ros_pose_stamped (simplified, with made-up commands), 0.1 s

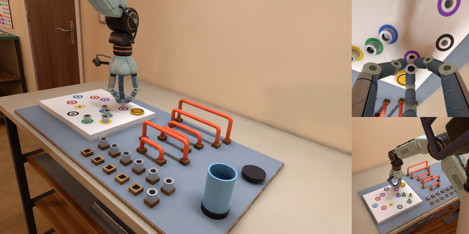R 539 125 69, 1 0 -100, 100 1 1, 15, tips 0 -15 145, 15 8 145, -13 8 145. Base. Camera 51 -501 362, 72 57 -40, 65 -75 9
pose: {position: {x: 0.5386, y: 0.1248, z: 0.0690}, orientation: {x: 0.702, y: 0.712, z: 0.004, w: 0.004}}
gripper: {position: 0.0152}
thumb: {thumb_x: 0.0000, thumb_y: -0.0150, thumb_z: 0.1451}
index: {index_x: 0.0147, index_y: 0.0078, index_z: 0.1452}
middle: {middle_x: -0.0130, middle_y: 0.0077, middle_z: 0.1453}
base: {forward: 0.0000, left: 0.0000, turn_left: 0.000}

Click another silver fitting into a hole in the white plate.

pose: {position: {x: 0.5397, y: 0.1251, z: 0.0584}, orientation: {x: 0.702, y: 0.712, z: 0.004, w: 0.004}}
gripper: {position: 0.0004}
thumb: {thumb_x: 0.0000, thumb_y: -0.0091, thumb_z: 0.1421}
index: {index_x: 0.0047, index_y: 0.0031, index_z: 0.1401}
middle: {middle_x: -0.0033, middle_y: 0.0042, middle_z: 0.1404}
base: {forward: 0.0000, left: -0.0001, turn_left: 0.000}
